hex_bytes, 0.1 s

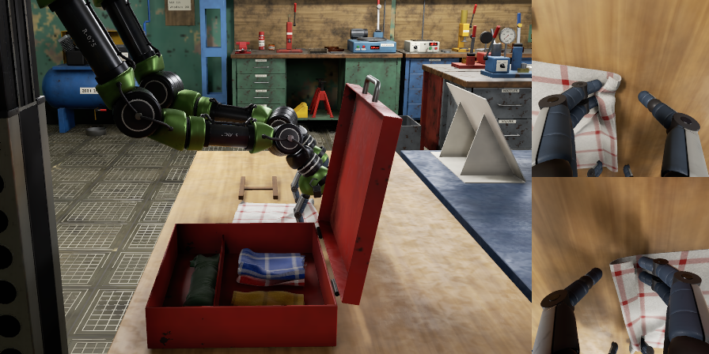R 132 524 1432, 9 100 0, -100 9 0, 51, tips 0 -34 146, 12 33 147, -12 33 147. L 133 524 1644, 9 100 0, 100 -9 -1, 50, tips 0 34 145, 12 -34 147, -12 -33 147. Base. Camera 545, 0 27 96, 100 0 0

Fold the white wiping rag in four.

7FB7C080B8008008009958008008008008008008008008007FF84180680080080099A800800800800800800800800800800800800
